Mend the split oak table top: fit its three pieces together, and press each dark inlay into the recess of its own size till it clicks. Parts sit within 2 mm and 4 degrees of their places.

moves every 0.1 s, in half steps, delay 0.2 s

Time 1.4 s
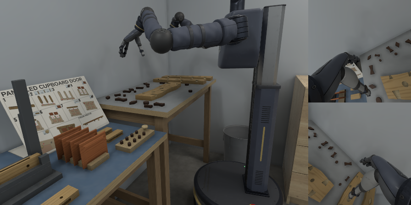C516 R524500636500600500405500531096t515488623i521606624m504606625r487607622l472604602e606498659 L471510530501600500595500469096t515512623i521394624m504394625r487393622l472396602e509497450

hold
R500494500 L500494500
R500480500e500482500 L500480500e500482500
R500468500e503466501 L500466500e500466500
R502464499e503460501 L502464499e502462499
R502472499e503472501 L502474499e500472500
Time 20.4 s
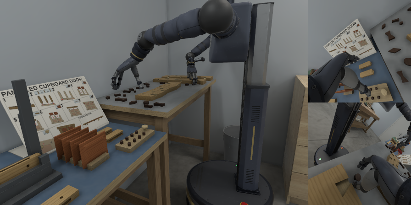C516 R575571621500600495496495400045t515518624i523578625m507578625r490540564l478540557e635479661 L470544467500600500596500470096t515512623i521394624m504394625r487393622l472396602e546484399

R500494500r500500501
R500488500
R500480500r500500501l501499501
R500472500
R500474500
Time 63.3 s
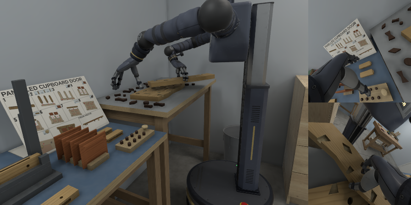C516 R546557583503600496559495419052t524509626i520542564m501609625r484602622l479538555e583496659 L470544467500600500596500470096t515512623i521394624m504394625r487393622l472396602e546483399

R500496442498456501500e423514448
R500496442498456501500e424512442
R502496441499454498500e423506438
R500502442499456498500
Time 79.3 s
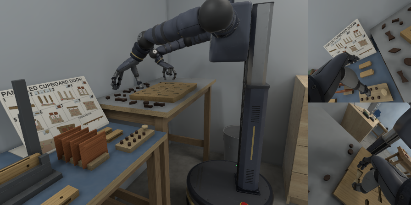C516 R526560618505600498591494460050t514514624i523580625m506579625r490540566l479539560e570492653 L470544467500600500596500470096t515512623i521394624m504394625r487393622l472396602e546483399

R455500417496518493500
R452500416495518492500
R453500414495520492500
R454502415494520494500e454510449
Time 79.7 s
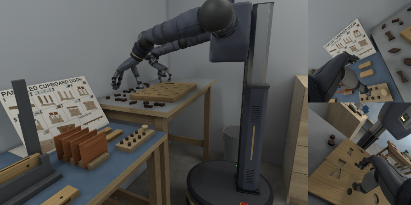C516 R516560599511599493584487447050t515514624i523580625m506579625r490540566l479539560e558496644 L470543467500600500595500470096t515512623i521394624m504394625r487393622l472396602e546483399

R455502417494518494500
R457502420494518494500
R470510443495512496500
R483516470497508499500
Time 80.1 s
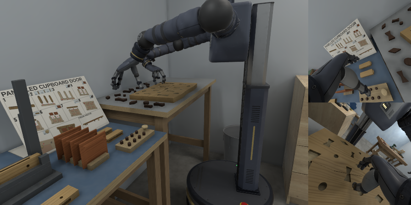C516 R506560580516598487575480437050t515514624i523580625m506579625r490540566l479539560e547499631 L470544467500600500596500470096t515512623i521394624m504394625r487393622l472396602e546483399

R493520490
R502522499
R504518502
R502512503
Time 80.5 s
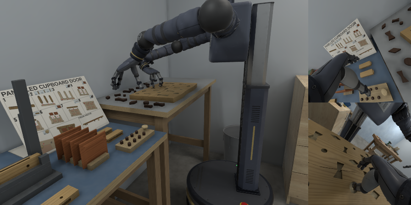C516 R503564574516597485571478433050t515514624i523580625m506579625r490540566l479539560e544503625 L470544467500600500596500470096t515512623i521394624m504394625r487393622l472396602e546483399

R503506505
R503502505
R502500503
hold
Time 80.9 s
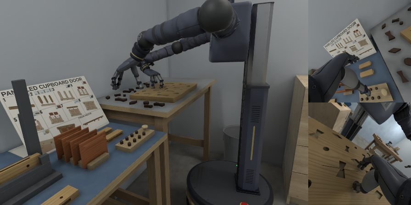C516 R503566574516598485571478433050t514514624i523580625m506579625r490540566l479539560e544505625 L470544467500600500596500470096t515512623i521394624m504394625r487393622l472396602e546483399

hold
R501500502t502500501
R504500502
R504500502499500498500
Rt503501500
hold
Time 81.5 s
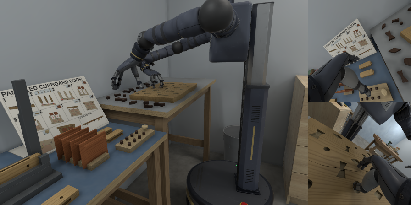C516 R504566575516598485571478433051t514514625i523580625m506579625r490540566l479539560e545505625 L470544467500600500596500470096t515512623i521394624m504394625r487393622l472396602e546483399

hold
R502502503t504501500
hold
R504500502
Rt505501500
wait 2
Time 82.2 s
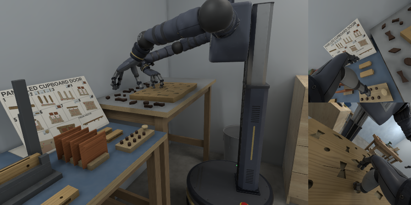C516 R504566575516597484571477433050t513514624i523580625m506579625r490540566l479539560e545505625 L470544466500600500596500470096t515512623i521394624m504394625r487393622l472396602e546483399

hold
hold
R502500503
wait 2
Rt504501500
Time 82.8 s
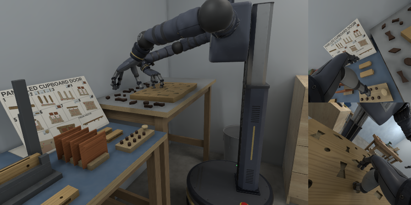C516 R504566575516597484571477433050t515514624i523580625m506579625r490540566l479539560e545505625 L470544467500600500596500470096t515512623i521394624m504394625r487393622l472396602e546483399

R504500502
hold
hold
Rt504502500
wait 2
Lr500502500
Li501500500m501500500r500520501l501508504
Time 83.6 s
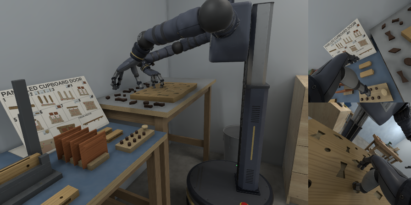C516 R504566575516597484571477433051t516514624i523580625m506579625r490540566l479539560e545505626 L470544467500600500596500470096t515512623i521394624m504394625r487393622l472396602e546483399

Rt502502500 Li502500500r501552487l503537506
Li502500500m502500500r502561457l507561486
Rt502503500 Lr502540448l506552460
Lr502512463l504525456
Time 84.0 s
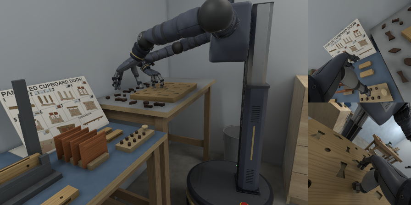C516 R504566575516597484571477433051t516514624i523580625m506579625r490540566l479539560e545505626 L470544467500600500596500470096t515512623i522395624m505394625r488434615l474422609e546483399

Lr501501488l500503475
R501500502 Lr500500498l500500492
L501500504t500496501i500507501m500504500r500500497l500499495
R497498495t502502500 L492506524498504501500m500505500
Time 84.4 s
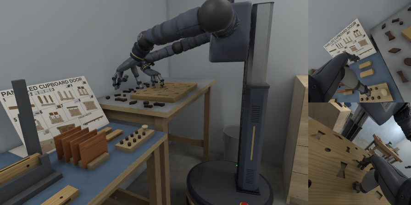C516 R504566575516597484571477433050t516514624i523580625m506579625r490540566l479539560e545505626 L470544467500600500596500470096t515512623i523394624m506394625r490460570l478461564e546483399

R493490490e490486492 L482512550499508503500t500496501m500505500
R496462498500506500500t501502500e499474513 L473518575501510502500t500494501i500502500m500502500r500500499
R500434512501514502500t499500500 L468524593500512500500t500481503i500508502m500507501r500500497l501500498
R509436532502532503500t498499500 L469528602500512500500t500494501i500502500m500503500r500500499l501500500
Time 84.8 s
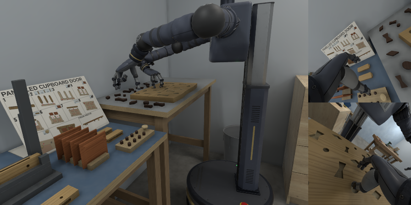C516 R504564574517597484571477433049t517516624i523580625m506579625r490540566l479539560e544504625 L467545474499600500594501467093t515508624i523402625m506399625r490460566l478461560e541487401

R518452550504548502500t498498500 L469530602501512502500t500504499i501497500m500501500r500500501
R521472558503554501500 L469532602499512503500
R520484556501556502500e581482576 L468530600499514503500
R519492555503556501500 L467528598501514502500m500499500
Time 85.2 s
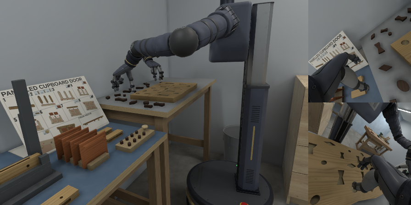C516 R506552582510598483550480416049t515515624i523580625m506579625r490540566l479539560e553498638 L460552496499600501591501458085t515502625i524402626m506402626r490460566l479461559e525500414

R518494553506554501500 L467522598501512502500e450528581
R518494553506554501500 L468520600501512502500e454522583
R520492556503556501500 L470520596501512502500e463520582
R520492556503556501500 L481526565501508502500
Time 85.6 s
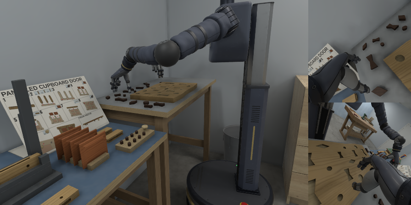C516 R509550594502599484511484402050t515514624i523580625m506579625r490540566l479539560e571494653 L452558518499600501586501449089t515505624i524401626m506401626r490460566l479461560e513509431

R521492553504554499500 L491530530501504502500
R518492550503554498500 L498522504501502502500
R518490550503554498500 L499508498
R518492553505556497500
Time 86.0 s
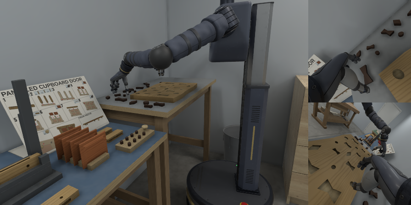C516 R514549606496599487469486406050t515514624i523580625m506579625r490540566l479539560e590490662 L449564531499600501583502444089t515505624i524401626m506401626r490460566l479461560e507512445

R516494554505556497500
R518494553503554498500
R518492553503554498500
R518490553504556495500 L501498497
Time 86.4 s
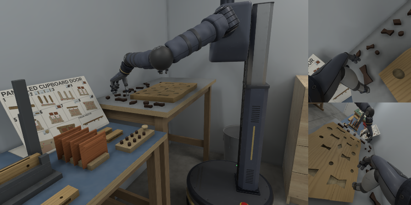C516 R517547618493600493433490427050t515514624i523580625m506579625r490540566l479539560e606486665 L448564531498600501583502444089t515505624i524401626m506401626r490460566l479461560e508513445

R518492553503556493500
R516494554501556494500
R516494554502556496500
R516494554502556496500
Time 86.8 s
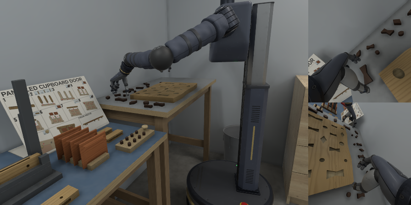C516 R521546630495600497408494461050t515514624i523580625m506579625r490540566l479539560e619483664 L449564530498600501583502444089t515505624i524401626m506401626r490460566l479461560e508513445

R516494554499556496500
R516494554499556496500
R514494551499554496500
R512496540499542496500
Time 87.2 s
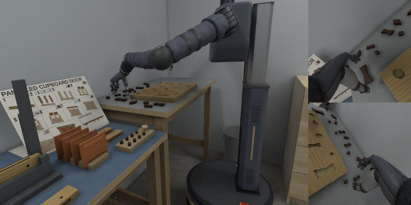C516 R525544643497600500400497502050t515514624i523580625m506579625r490540566l479539560e626482663 L448564530498600501583502444089t515505624i524401626m506401626r490460566l479461560e508513445

R508498526501526497500
R503498512501512497500
hold
R500500500500500500500
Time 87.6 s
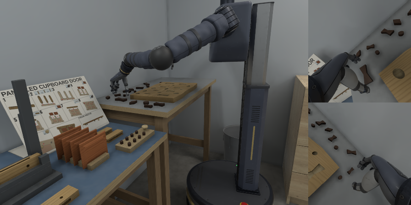C516 R527543650500600500404500529050t515514624i523580625m506579625r490540566l479539560e628482663 L448564530498600501583502444089t515505624i524401626m506401626r490460566l479461560e508513445

hold
L500504500t500496500i500503500m500504500
L499520498t500488500i500510500m500511500
L499536498i500510500m500511500
L500538500t500497500i500508500m500505500
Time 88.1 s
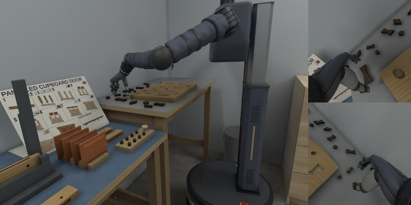C516 R527543651500600500404500530050t515514624i523580625m506579625r490540566l479539560e628482663 L448565530498600501583502444084t515502625i524403626m506404626r490460566l479461560e508513445

L500528500t500498500i500502500m500503500
L500514500t500499500i500498500m500501500
Lt500494500i499500500m500503500r500500499l500500499
L499502498t500490500i499502500m500505499r500500497l500500497
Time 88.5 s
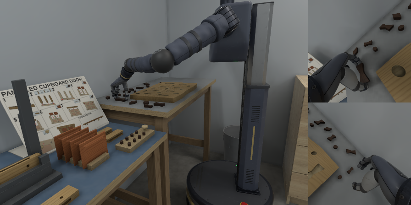C516 R527543650500600500404500530050t515514624i523580625m506579625r490540566l479539560e628482663 L448572530498600501583502444068t515495625i524412626m506412626r490460566l479461560e509516446

Lt500490500i500503500m500506499
Lt500489500i500504500m500507499r500500497l500500497
Lt500488500i500505500r500500497
Lt500487499m500508499r500500497l501499498
Lr500500497l501499498
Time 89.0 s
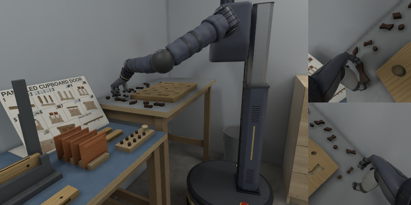C516 R527543650500600500404500530050t515514624i523580625m506579625r490540566l479539560e628482663 L448572530498600501583502444066t516493625i524412626m506412625r490460563l479461557e509516446

L500498500r500500497l500499498
L500480500
L504460499r500499498l500500498
L525448498
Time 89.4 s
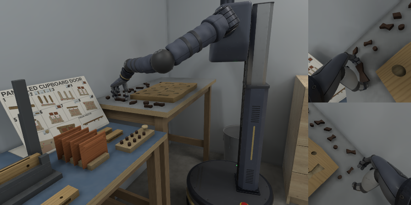C516 R527543650500600500404500530050t515514624i523580625m506579625r490540566l479539560e628482663 L448572530498600501583502444066t516493624i524412626m506412625r491460560l479460554e509516446

L550448496500498500500
L574464492500496500500r499499499l500499499e510488465
L591484493500496500500
L595496492500496500500
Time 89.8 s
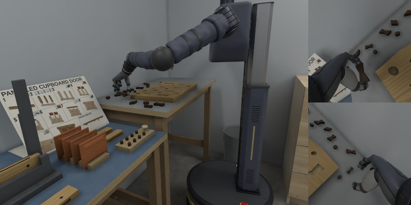C516 R527543650500600500404500529050t515514624i523580625m506579625r490540566l479539560e628482663 L453562530498600501583503445066t515493624i524412626m506412625r491459558l479460552e509513442

L595500492500496500500r500499499
L594502491499494498500
L595502492499494498500
L595502492500496500500e516510487
